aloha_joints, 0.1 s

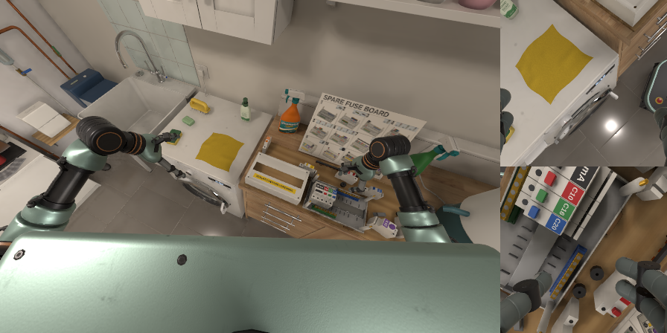R joints 0 38 108 39 -104 0, 414 -393 130, 1 0 -100, 98 19 1, 58, tips 0 -38 146, 12 37 147, -12 37 147. L joints -3 51 131 61 -83 50, 438 270 257, 35 -32 -88, -92 -32 -25, 126, tips 0 75 145, 12 -74 147, -12 -74 147. Torso joints 926. Base. Camera 119 2 760, 49 1 -87, 3 -100 0
[-0.053, 0.896, 2.278, 1.073, -1.454, 0.864, 1.00, 0.000, 0.075, 0.145, 0.012, -0.074, 0.147, -0.012, -0.074, 0.147, 0.003, 0.655, 1.876, 0.673, -1.807, -0.006, 0.46, 0.000, -0.038, 0.146, 0.012, 0.037, 0.147, -0.012, 0.037, 0.147, 0.926, 0.000, 0.000, 0.000]

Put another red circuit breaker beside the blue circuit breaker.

[-0.055, 0.900, 2.279, 1.075, -1.451, 0.866, 1.00, 0.000, 0.075, 0.145, 0.012, -0.074, 0.147, -0.012, -0.074, 0.147, 0.113, 0.648, 1.723, 0.663, -1.797, -0.510, 0.46, 0.000, -0.038, 0.146, 0.012, 0.038, 0.147, -0.012, 0.037, 0.147, 0.926, 0.000, 0.000, 0.000]
